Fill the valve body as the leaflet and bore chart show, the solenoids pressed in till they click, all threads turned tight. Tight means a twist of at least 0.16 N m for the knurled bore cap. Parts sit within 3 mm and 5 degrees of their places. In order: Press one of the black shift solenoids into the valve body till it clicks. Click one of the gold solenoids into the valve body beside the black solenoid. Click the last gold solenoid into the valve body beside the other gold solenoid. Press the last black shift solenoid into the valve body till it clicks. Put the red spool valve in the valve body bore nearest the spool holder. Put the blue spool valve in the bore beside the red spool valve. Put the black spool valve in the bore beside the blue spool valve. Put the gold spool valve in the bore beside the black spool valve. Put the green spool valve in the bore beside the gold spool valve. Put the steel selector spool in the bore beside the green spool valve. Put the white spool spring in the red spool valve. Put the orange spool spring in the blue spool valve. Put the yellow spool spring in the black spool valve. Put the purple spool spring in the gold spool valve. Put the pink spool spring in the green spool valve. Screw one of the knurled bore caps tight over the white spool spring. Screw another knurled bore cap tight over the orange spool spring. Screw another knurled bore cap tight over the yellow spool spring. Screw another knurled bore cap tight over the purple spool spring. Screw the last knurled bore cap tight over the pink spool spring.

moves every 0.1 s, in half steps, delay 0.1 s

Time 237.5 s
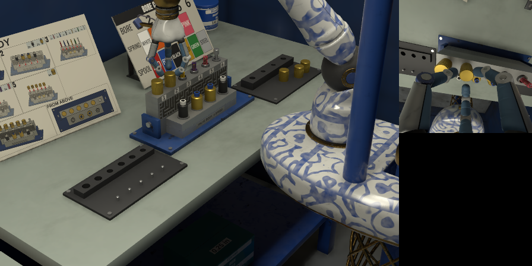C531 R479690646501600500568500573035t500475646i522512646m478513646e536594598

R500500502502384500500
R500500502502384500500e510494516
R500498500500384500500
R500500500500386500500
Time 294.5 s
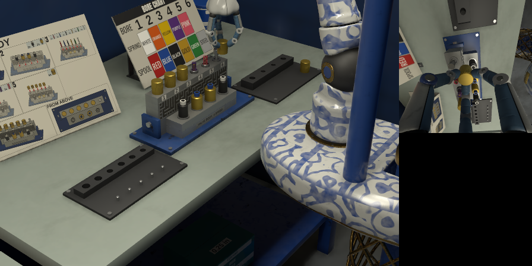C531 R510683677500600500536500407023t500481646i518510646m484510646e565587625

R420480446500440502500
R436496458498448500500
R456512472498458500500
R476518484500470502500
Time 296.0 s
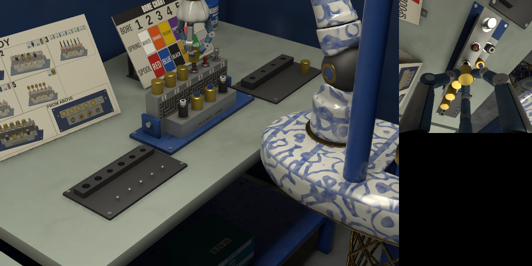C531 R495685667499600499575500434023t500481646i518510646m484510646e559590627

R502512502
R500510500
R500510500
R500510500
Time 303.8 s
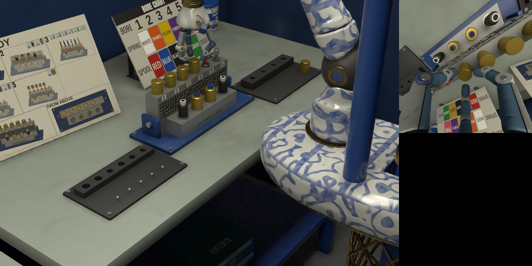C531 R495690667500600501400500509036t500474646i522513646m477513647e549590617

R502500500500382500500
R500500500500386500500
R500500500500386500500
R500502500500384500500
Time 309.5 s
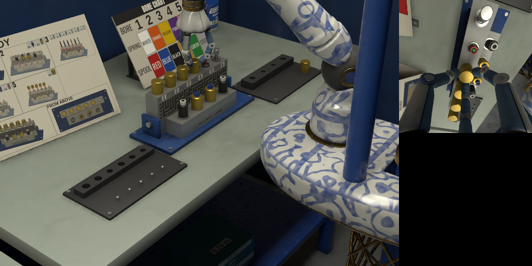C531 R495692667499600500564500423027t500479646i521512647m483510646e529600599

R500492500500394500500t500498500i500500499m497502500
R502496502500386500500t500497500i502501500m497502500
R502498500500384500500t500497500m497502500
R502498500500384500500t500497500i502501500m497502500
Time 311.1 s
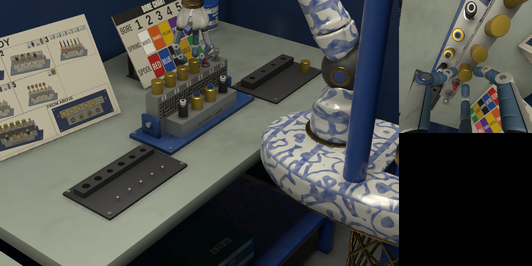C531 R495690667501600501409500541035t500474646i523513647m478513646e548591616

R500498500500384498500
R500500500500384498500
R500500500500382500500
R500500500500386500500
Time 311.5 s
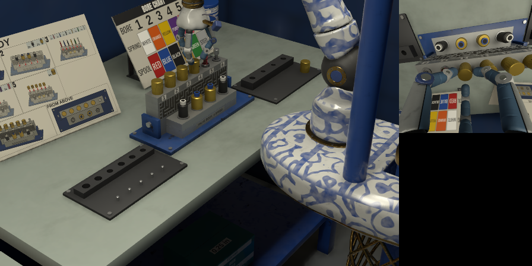C531 R495690667500600501411500454035t500474646i523513647m478513646e551590620

R500500500500386500500
R500504500500384500500
R502506500502384500500
R502508500502384498500
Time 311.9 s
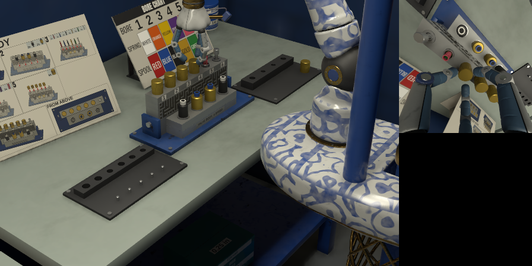C531 R495691667499600501480500402035t500474646i523513647m478513646e554590623

R500508500500386498500e504504514
R500508502500384498500
R502506500500392500500t500502500i497499500m502499500
R502502500500424500500t500505500i495498500m504498500
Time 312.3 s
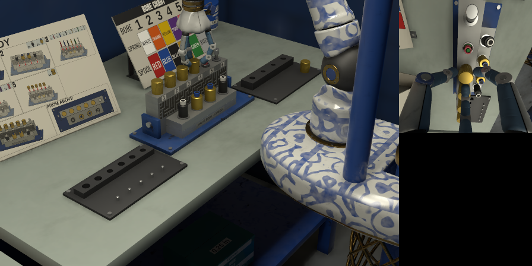C531 R495693667499600500562500421035t500475646i522513647m478513646e556591627

R500500500500462500500
R498500500500484500500t500504500i495497500m504498500
R500500500t500499500i500499500m504498500
Rt500504499i494496498m505497498
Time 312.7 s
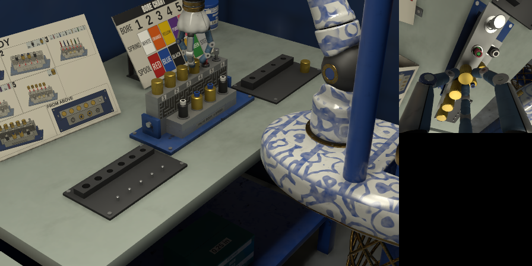C531 R495693667499600500575501434028t500478647i519511647m481511647e556591628

Rt500512494i484491491m515491492
R500500500500508500500t500516492i480488488m518489489
R500500500500546500500t500515493
R500500500500588502500
R500498500500606502500t500515493i480489489m518489489
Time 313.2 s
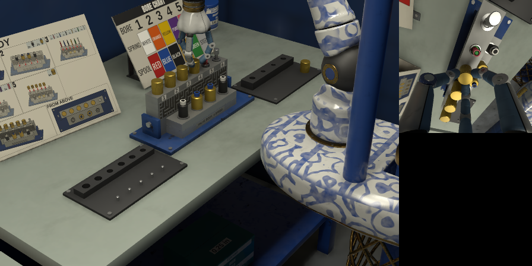C531 R495693667499600500556500417024t500480646i517510646m483510646e555591626

R500498500500606500500t500517492i478487487m521488488
R500498500500608500500t500519490i476486484m523487485
R500498500500608502500t500520490i475485484m524486485
R500498500500608502500
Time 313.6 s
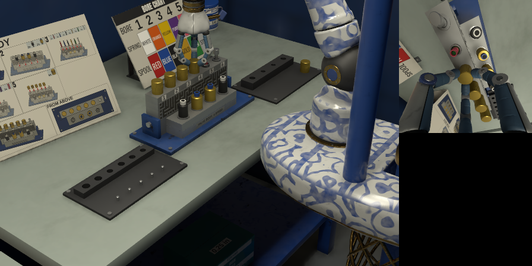C531 R495693667499600501478500402024t500480646i517510646m483510646e553591623

R500498500500608500500
R498498500500608500500
R498498500500608500500e482502480
R500498500500608502500
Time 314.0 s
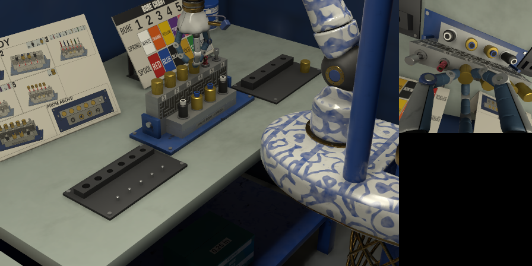C531 R495693667500600501413501451024t500480646i517510646m483510646e549591619

R500498498500606502500
R500498498500608500500
R498498500498608500500
R500498500500606502500
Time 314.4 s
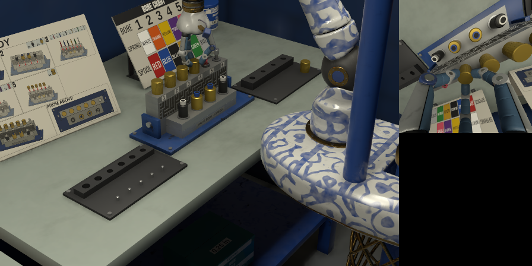C531 R495693667501600501402501521024t500480646i517510646m483510646e547591617

R500498498500608500500
R498498498500608500500
R498498498500608500500e480504480
R500498498500608502500
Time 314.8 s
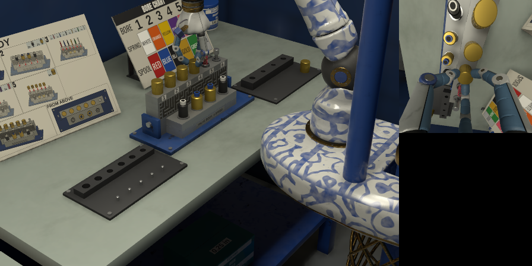C531 R495693667501600500450501586024t500480646i517510646m483510646e544592614

R500498498500608502500
R500498498498606500500
R498498498498606500500
R498498498500608500500
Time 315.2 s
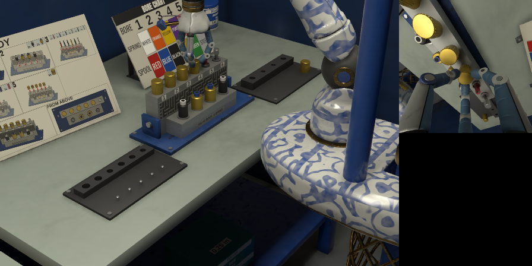C531 R495693667501600499530501595024t500480646i517510646m483510646e540593611

R498498498500606500500
R498498498500582500500m525485484e484508480
R498498498500556502500t500515493i481488489m519488489
R498498498500530502500t500505498i493496497m507496497
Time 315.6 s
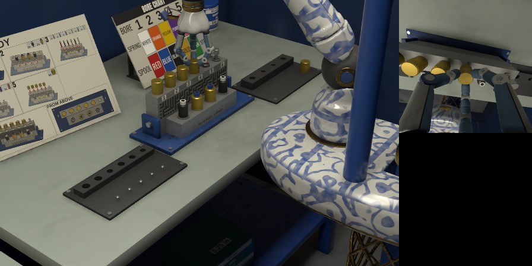C531 R495693667500600499589500545024t500481646i517511646m483510646e536595606

R498498498500508500500t500499500i500500499m499500500
Rt500499500i501500500m499500500
Rt500498500i501500500m499500500
hold
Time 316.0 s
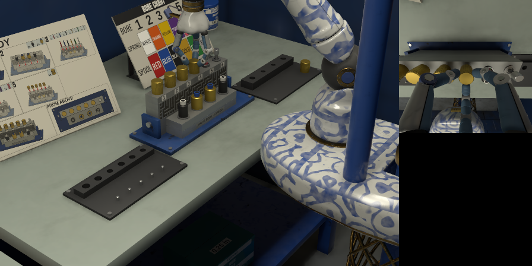C531 R495693667500600499593500538029t500479646i520513647m481512647e536595606

R500502500500500500500i499499499m500499499
Rm500499499
R500504500
Rt500501501i500499500m499499500
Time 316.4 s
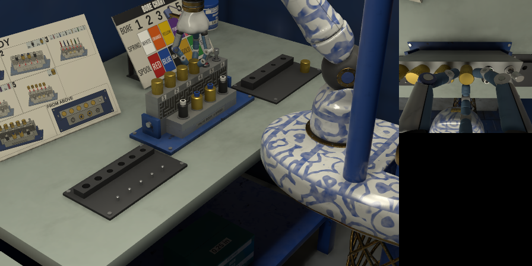C531 R495694667500600499593500538030t500478646i520513646m480512646e535596606

Rt500503500i501499500
Rt500504500m499500500
Rt500505500
Rt500502499i496497498m504498499
R502500500t500510495i485491493m514492494
Rt500517490i476486487m523487487
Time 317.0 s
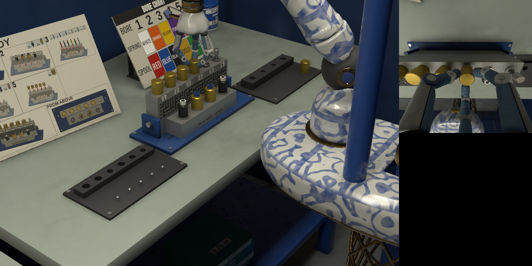C531 R495694667500600499593500538027t500481646i520511646m480511646e535596606

Rt500520489i474486485m524486485
Ri475487485
hold
Rt500518490m523488486
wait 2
R502498500500516500500
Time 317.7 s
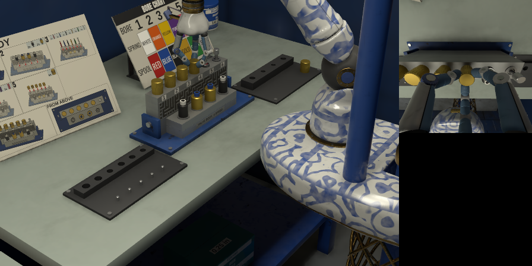C531 R495694667500600499593500538023t500483645i519510646m482510645e535596606

R502498500500534500500
R500496500500538500500
R502496500500538500500
R502498500500540500500
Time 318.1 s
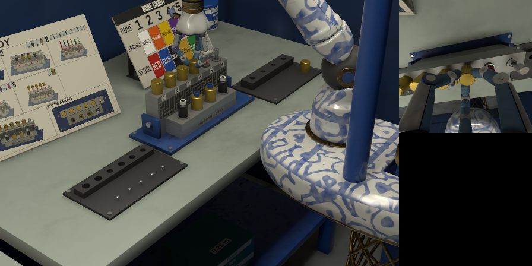C531 R495694667500600499599500512023t500483645i519509646m482510645e534596605

R502498500500540500500
R502496500500540500500
R502496500500540500500i473490485m521485486
R502496500500540500500
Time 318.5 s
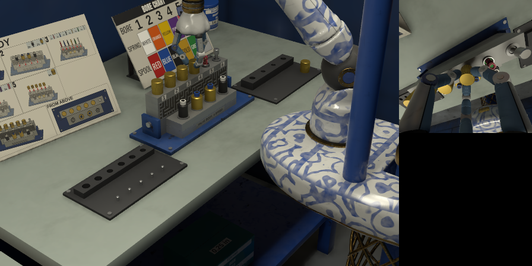C531 R495694667499600500598501482023t500483645i521506645m484512645e532597603

R502496498500540500500i471493485m520483487
R502496498500540500500
R502496498498538500500i470495485m519483487
R502496500498528500500
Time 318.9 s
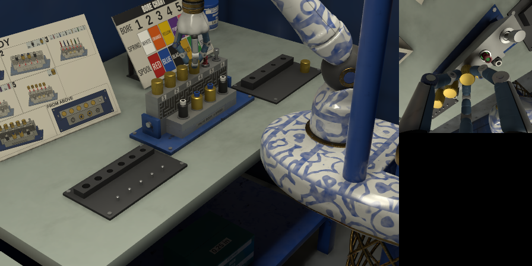C531 R495694667499600499589501454023t500483645i522505645m485512645e531599601

R502496500500518500500i468497485m517482487
R502496498500514500500
R502496498500514500500t501518491i468499485m517480486
R502496498500516500500
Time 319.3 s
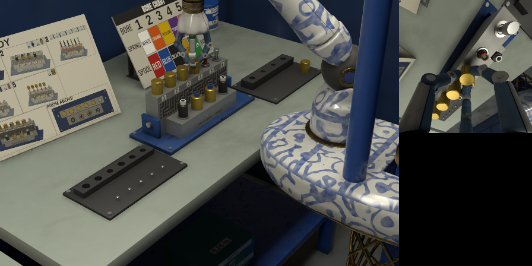C531 R495694667499600499583500444023t500483645i521504645m484512645e530599601

R502498498500496500500t501518491i468500485m517479486
hold
R500498498t501518490i468501484
hold
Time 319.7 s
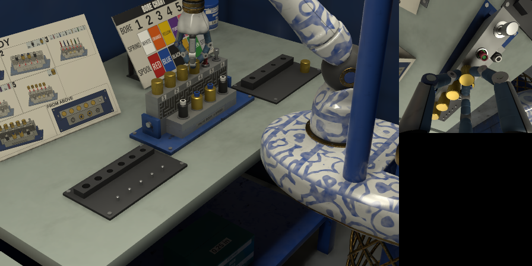C531 R495694668499600500584500446023t500483645i520506645m483511645e530599601

Rt501518490m519479485
R500500500500500500500
Rt501517491i468501484m519478485
R500498498
hold
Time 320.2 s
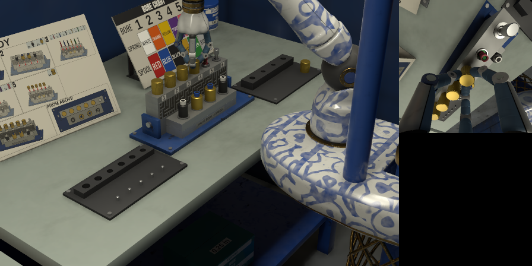C531 R495694668499600500585500447023t500483645i519507645m482510645e530599601

Rt501513493i476497488m517487489
R500498496t500505498i492499497m506494497
R500498496500504500500t500499500i501500500m500501500
R500498496t500499500m499500500
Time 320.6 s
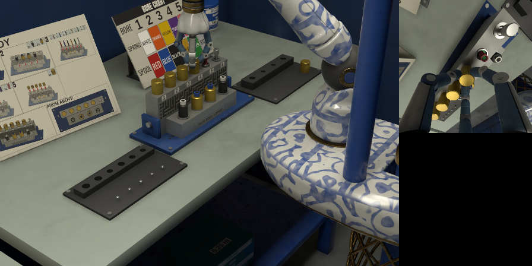C531 R495694668499600500584500446025t500482646i521507646m481511646e530599601

Rt500499500i500502500m498501500
Rt500499500i500502500
hold
Rt500499499
R500496498500498500500t500499499i500502499
R500480500500484500500t500494500i502505499m497502500
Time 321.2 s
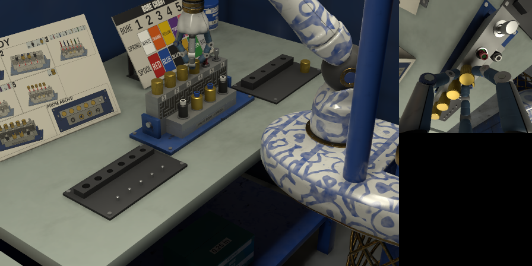C531 R495694667499600500584500445030t500480646i523509646m479512646e530599601

R504462502500468500500t500493501i502506500
R516452510500452500500m497502501
R532448522500438500500t500497501i501502501
R552464536500432500500i500500501
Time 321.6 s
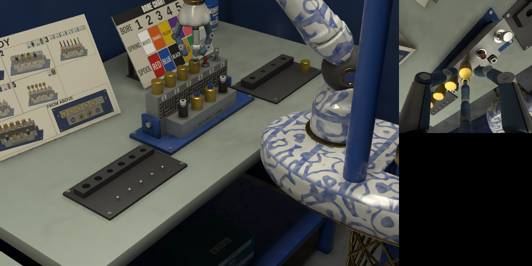C531 R497686669499600500596501472040t500473646i525514646m476514646e537594603

R566486548502430500500
R574508554502430500500
R578520558502430500500
R580528558502432498500
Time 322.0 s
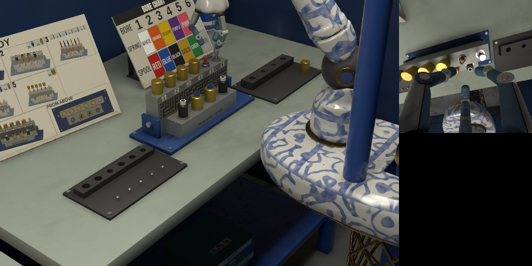C531 R512684679499600500597501525041t500472647i525514647m476514647e544591612

R582532558502430498500
R582534560502430500500
R582532558500432500500
R582534558502430498500
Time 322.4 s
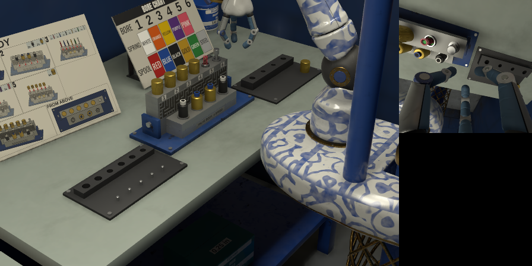C531 R528690691499600500575501566041t500472647i525514647m476514647e548592620

R582534560502430498500
R582534558502430500500
R582534560502430500500
R580532558502430498500
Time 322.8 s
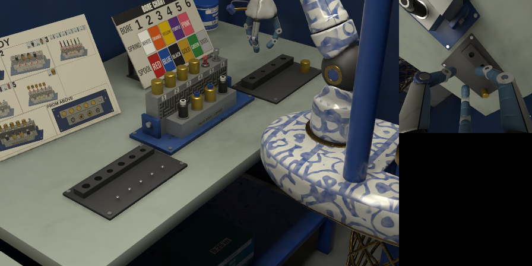C531 R548699706500600500525500597041t500472647i525514647m476514647e555597637

R580532558502430498500
R582534558502430500500
R582534558500430500500
R582534558500430498500
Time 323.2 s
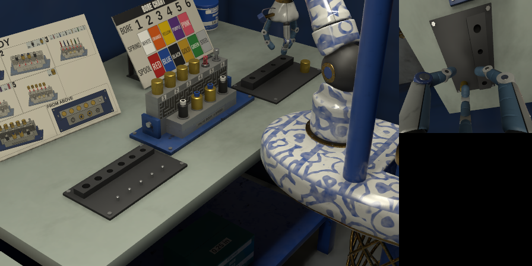C531 R564706717500600500478500598041t500472647i525514647m476514647e562601647

R578534556502432498500
R564534546502440500500
R546532532502450500500
R526526518502466500500
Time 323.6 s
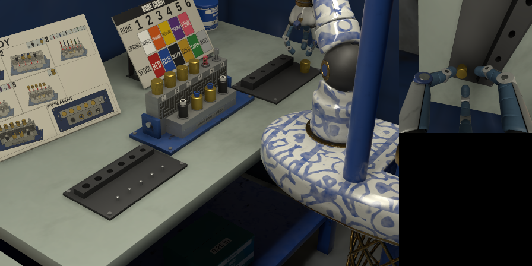C531 R582714730500600499430501571041t500472647i525514647m476514647e575612660

R508520506502484500500
hold
hold
hold
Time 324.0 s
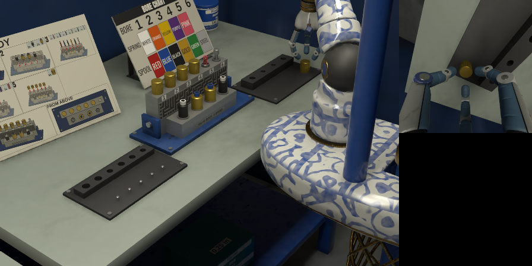C531 R583718731500600500422500562041t500472647i525514647m476514647e576613661

R500500500500500500500
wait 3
R500516500
R500530502
R500528502
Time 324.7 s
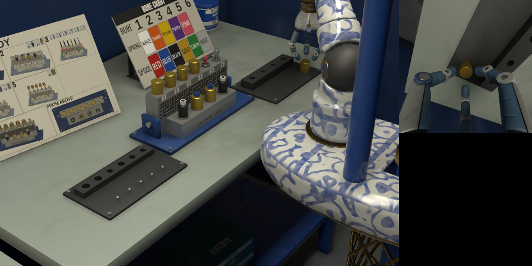C531 R583721731500600500422500562041t500472647i525514647m476514647e576615663

R500518500t500503500i497498500m503498500
R500510498t500505500i495497500m505497500
R500504500t500505500
Rt500505500i495497500m505497500
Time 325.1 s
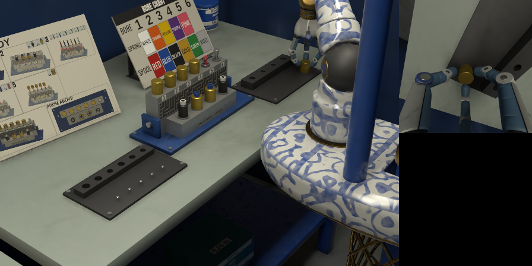C531 R584724731500600500422500563035t500474647i522513647m478513647e576616663

Rt500505500i495497500m505497500
Rt500505500i495497500m505497500
R500500500t500504498i494497497m506497497
Rt500512494i484491491m516491491
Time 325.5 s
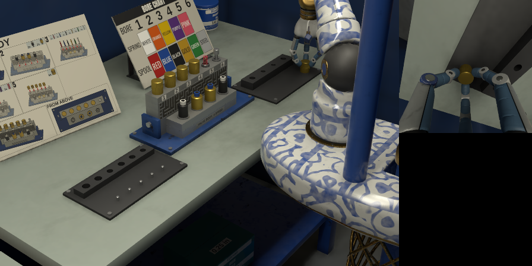C531 R583724731500600500422500562027t500479647i519511648m481511648e576616663

Rt500519490i475486484m525486484
R498496500500496500500t500521489i474485483m526485483
R494482496500482500500
R486468490500466498500e494478482
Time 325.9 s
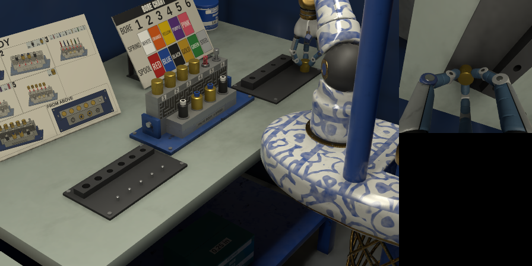C531 R583723731500600500418500558023t500481646i517510646m483509646e576615663

R464460474500448498500e488464470
R442454460500434500500e488452460
R430454452498428500500
R424456448498426500500
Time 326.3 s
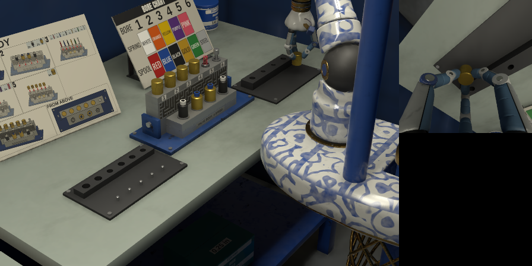C531 R574714725500600501402500521023t500481646i517510646m483509646e574608657

R420454446498426500500
R422454446498426500500
R422454448498426500500
R422456450498426500500
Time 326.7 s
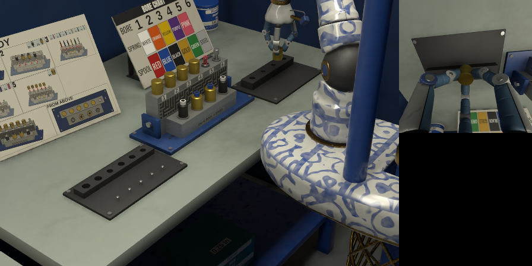C531 R554703712500600501409500458023t500481646i517510646m483509646e572597644

R424456448498426500500
R422454446498426500500
R422454448500428500500
R422454448500426500500
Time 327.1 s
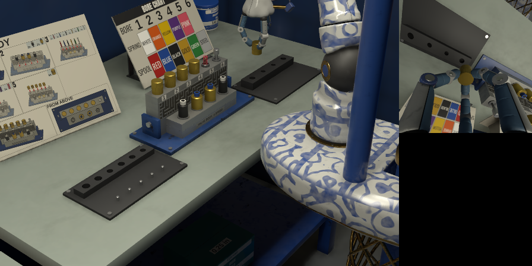C531 R537693700500600501447500415023t500481646i517510646m483509646e570591635

R422456448498426500500
R422456448498426500500i475484484m526487484
R422456448498426500500
R422458448498426500500
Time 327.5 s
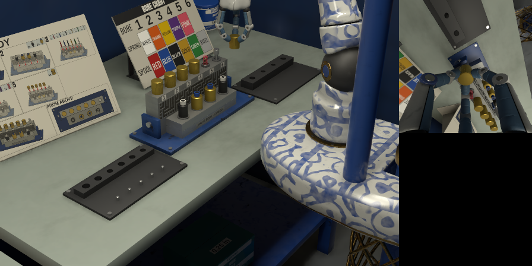C531 R522684690500600500495500400023t500481646i518510646m483510646e569589631

R424470448498426500500
R428484452500428502500
R446508464500436502500
R468528480498448500500
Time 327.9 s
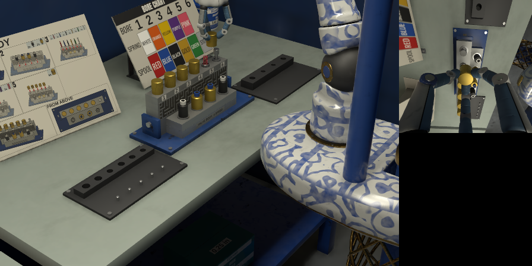C531 R505679679499600500549501413023t500481646i518510646m484510646e566589629

R486530492498466500500
R496522498500482502500
hold
R502502500
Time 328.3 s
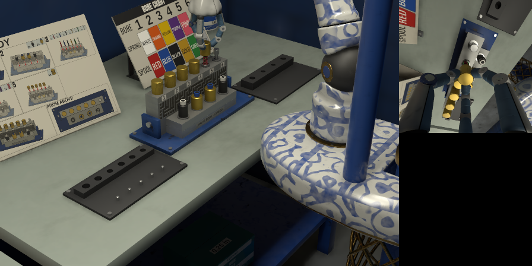C531 R503685677499600499567500426023t500481646i518510646m484510646e564591632

hold
hold
Ri474485483m524486484
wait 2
R500502502
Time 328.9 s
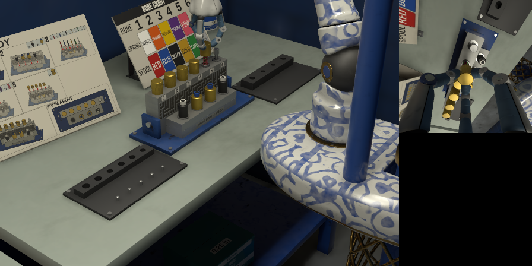C531 R503685677499600499567500426023t500480646i518510646m484509646e564590631

R500506502
R500510502
R500510500
R500510500
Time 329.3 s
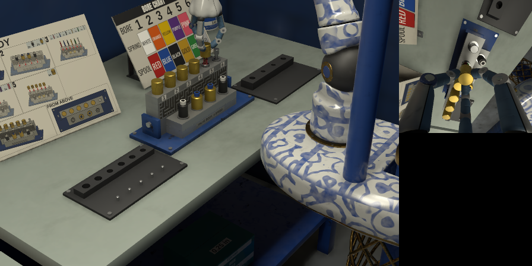C531 R503686677499600499567500426023t500480646i518510646m484509646e564591632

R500510500
R500512500
R500512500
R500510500
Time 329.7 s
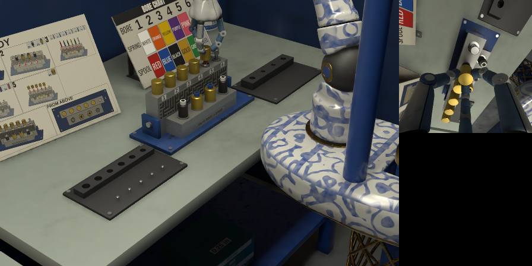C531 R503688677499600499567500426023t500480646i518510646m484509646e563591633

R500510500
R500510500
R500510500
R500510500
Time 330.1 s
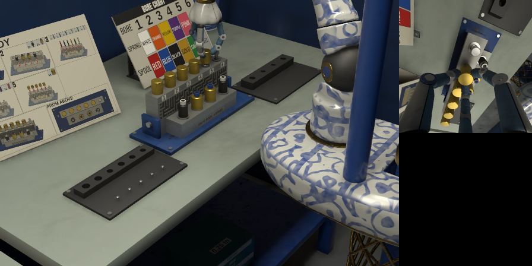C531 R503691677499600499567500426023t500480646i518510646m484509646e563592634

R500510500
R500510500
R500500500
hold
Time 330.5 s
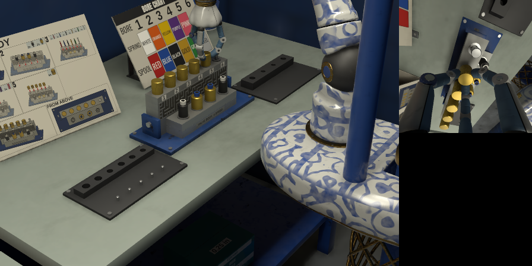C531 R503693677499600499567500426023t500481646i518510646m484509646e562593634

hold
hold
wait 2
R500500500500508500500
R500500500500546500500
